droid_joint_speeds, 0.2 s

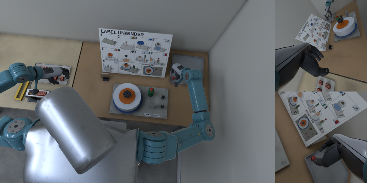R joints 27 53 -22 90 65 -59 -14, 509 -378 66, -1 0 -100, 91 42 -1, 18, tips 15 23 124, 15 70 126, 6 43 74. L joints 68 86 -68 136 83 -51 3, 356 256 203, 0 0 -100, -67 75 0, 43, tips 15 -18 124, 21 -76 126, 4 -75 126. Torso joints 372. Base. Camera 34 -185 1077, 32 3 -95, 10 -100 0

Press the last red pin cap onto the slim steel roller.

[-0.10, -0.05, 0.00, -0.10, -0.13, 0.17, 0.09, 0.81, 0.000, 0.000, 0.000, 0.000, 0.000, 0.000, 0.000, 0.000, 0.000, 0.00, 0.00, 0.00, 0.00, 0.00, 0.00, 0.01, 0.56, 0.000, 0.000, 0.000, 0.000, 0.000, 0.000, 0.000, 0.000, 0.000, 0.000, 0.000, 0.000, 0.00]
